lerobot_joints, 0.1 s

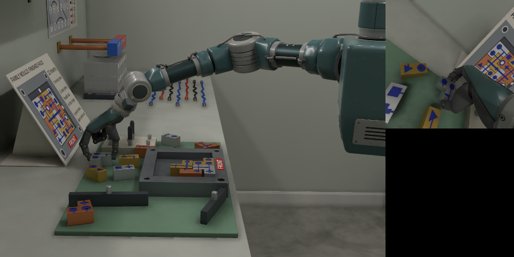R joints 88 32 -108 61 86 -37 19, 737 -156 893, -1 0 -100, 96 29 -1, 50, tips 15 13 124, 24 78 125, 7 78 125, -10 41 57, -22 41 51. Torso joints 697. Base. Camera 162 1100 1382, 23 -93 -29, -97 -25 2
{"j1.pos": 88.4, "j2.pos": 31.5, "j3.pos": -108.2, "j4.pos": 61.0, "j5.pos": 86.5, "j6.pos": -37.2, "j7.pos": 19.0, "grip.pos": 52, "thumb_x.pos": 15.1, "thumb_y.pos": 13.3, "thumb_z.pos": 124.3, "index_x.pos": 24.1, "index_y.pos": 77.9, "index_z.pos": 125.3, "middle_x.pos": 6.9, "middle_y.pos": 78.1, "middle_z.pos": 124.9, "ring_x.pos": -10.1, "ring_y.pos": 40.5, "ring_z.pos": 57.1, "little_x.pos": -21.6, "little_y.pos": 41.4, "little_z.pos": 51.3, "t1.pos": 696.7, "forward.pos": 0.0, "left.pos": 0.0, "turn_left.pos": 0.0}

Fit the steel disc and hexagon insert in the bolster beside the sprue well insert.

{"j1.pos": 92.1, "j2.pos": 33.2, "j3.pos": -108.3, "j4.pos": 64.3, "j5.pos": 88.7, "j6.pos": -39.3, "j7.pos": 17.4, "grip.pos": 36, "thumb_x.pos": 17.0, "thumb_y.pos": 43.5, "thumb_z.pos": 117.4, "index_x.pos": 22.6, "index_y.pos": 63.2, "index_z.pos": 122.5, "middle_x.pos": 6.3, "middle_y.pos": 63.1, "middle_z.pos": 120.9, "ring_x.pos": -9.9, "ring_y.pos": 42.4, "ring_z.pos": 56.3, "little_x.pos": -21.2, "little_y.pos": 41.4, "little_z.pos": 51.0, "t1.pos": 697.0, "forward.pos": 0.0, "left.pos": 0.0, "turn_left.pos": 0.0}
